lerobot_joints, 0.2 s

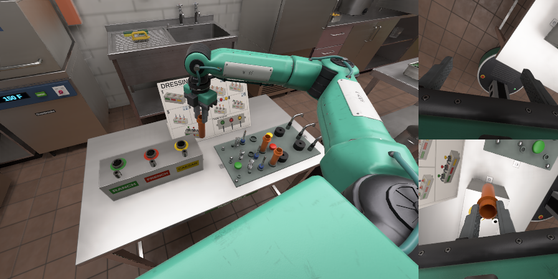R joints 88 48 -82 108 -90 96 -50, 557 -224 241, 0 0 -100, -94 -35 0, 26. L joints 92 78 -82 122 96 -99 60, 449 392 276, 0 0 -100, 26 -97 0, 110. Torso joints 669. Base. Head -27 48. Camera 125 -35 650, 59 -30 -75, -46 -89 0
{"right_j1.pos": 87.8, "right_j2.pos": 48.0, "right_j3.pos": -82.5, "right_j4.pos": 108.5, "right_j5.pos": -90.1, "right_j6.pos": 96.0, "right_j7.pos": -50.0, "right_grip.pos": 24, "left_j1.pos": 92.3, "left_j2.pos": 77.8, "left_j3.pos": -81.7, "left_j4.pos": 122.5, "left_j5.pos": 96.1, "left_j6.pos": -98.7, "left_j7.pos": 60.2, "left_grip.pos": 100, "t1.pos": 668.9, "forward.pos": 0.0, "left.pos": 0.0, "turn_left.pos": 0.0, "pan.pos": -27.2, "tilt.pos": 48.3}

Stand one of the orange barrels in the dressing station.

{"right_j1.pos": 89.1, "right_j2.pos": 40.7, "right_j3.pos": -83.4, "right_j4.pos": 106.2, "right_j5.pos": -89.5, "right_j6.pos": 95.5, "right_j7.pos": -40.8, "right_grip.pos": 20, "left_j1.pos": 92.6, "left_j2.pos": 77.8, "left_j3.pos": -82.1, "left_j4.pos": 122.5, "left_j5.pos": 96.2, "left_j6.pos": -98.6, "left_j7.pos": 60.2, "left_grip.pos": 100, "t1.pos": 669.0, "forward.pos": 0.0, "left.pos": 0.2, "turn_left.pos": 0.0, "pan.pos": -27.1, "tilt.pos": 48.3}
